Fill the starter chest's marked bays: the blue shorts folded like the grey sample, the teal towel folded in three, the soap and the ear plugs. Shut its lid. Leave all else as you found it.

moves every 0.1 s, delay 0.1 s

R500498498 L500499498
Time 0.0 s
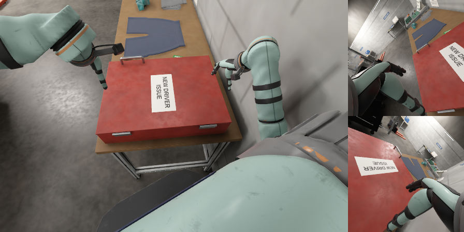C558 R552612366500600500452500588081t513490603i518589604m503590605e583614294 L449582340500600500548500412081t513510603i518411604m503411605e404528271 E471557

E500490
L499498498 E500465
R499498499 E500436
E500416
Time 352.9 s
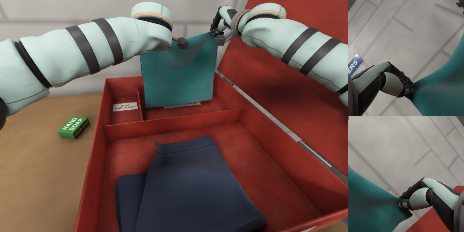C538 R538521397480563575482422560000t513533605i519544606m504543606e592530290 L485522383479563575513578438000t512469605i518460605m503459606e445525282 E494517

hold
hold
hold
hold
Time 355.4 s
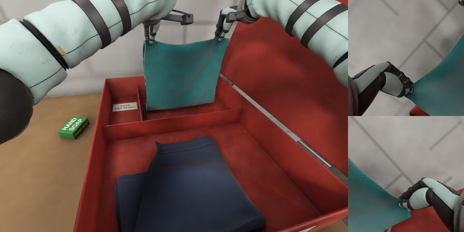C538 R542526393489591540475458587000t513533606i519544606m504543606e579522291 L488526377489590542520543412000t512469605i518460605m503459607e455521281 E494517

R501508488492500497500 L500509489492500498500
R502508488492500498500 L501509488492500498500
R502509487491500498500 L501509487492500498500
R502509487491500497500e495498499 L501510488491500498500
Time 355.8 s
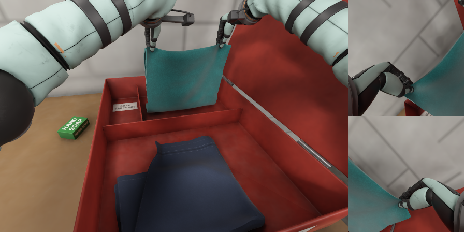C538 R544530389492596528473471592000t513533606i519544606m504543606e579522291 L489531373492595530521532408000t512469605i518460605m503459607e455522281 E494517

R502509487492500497500 L501509488491500497500
R502509487492500498500 L501509488492500497500
R502510488491500498500 L501509488492500498500
R502510488491500498500 L501510487492499498500
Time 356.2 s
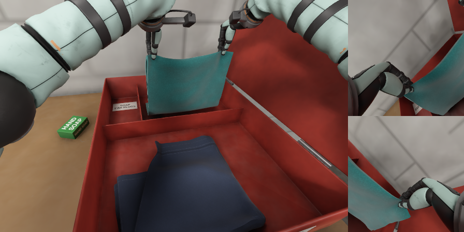C538 R545535384496599516473484595000t512533606i519544606m504543606e580521291 L490536368495598518522519404000t512469605i518460605m503459607e455523281 E494517

R502510487492500498500 L501510487492499498500
R502510487492500497500i495470482 L501509487491500498500e504501499
R502510487491500497500 L502510487491500498500e504502499
R502510487491500498500 L501509487492500498500e504503501
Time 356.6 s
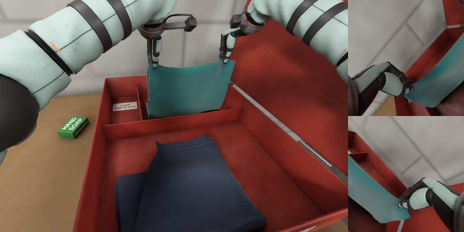C538 R546540380499600505472495596000t512533606i519544606m504543606e580521291 L492540364498600507523508403000t512469605i518460605m503459607e455524282 E494517

R501510487491500498500 L501510488492500497500
R502509487491500497500 L501510488492500497500
R502510488492500497500 L501510488492500498500
R501508489493500498500 L501508489492500498500
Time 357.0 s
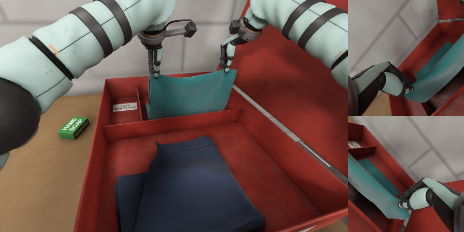C538 R548546374503599489472511595000t512532606i519543606m504543606e580522291 L493546359502600494523494403000t512469605i518460605m503459607e454526283 E494517

R501506490494500499500 L501506490493500498500
R501505492495500499500 L501504492495500499500
R500503493496500499500 L500503494497500499500
R500501495 L499501495
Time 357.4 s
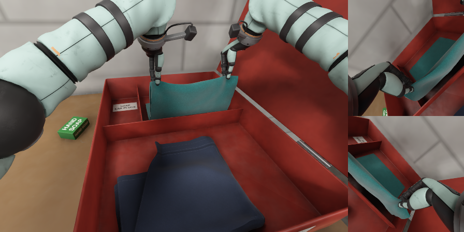C538 R549549371505598481473520594000t512532606i519543606m504543606e579523292 L494549356504599485523485404000t512469605i518460605m503459607e455527283 E494517

hold
hold
hold
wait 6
R499501497 L499501497
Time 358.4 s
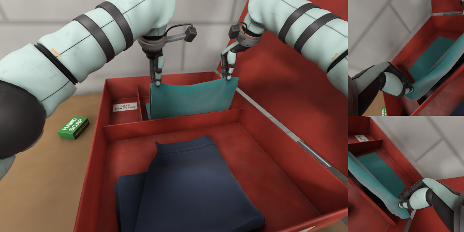C538 R549550371505598480473521594000t512532606i519543606m504543606e579523292 L494550356504599485523484404000t512469605i518460605m503459607e455528283 E494517

R500504497 L499505497
R500507498501500500500 L498507498
R499508500 L498508500501500500500
R498508504502500500500 L497509503502500501500
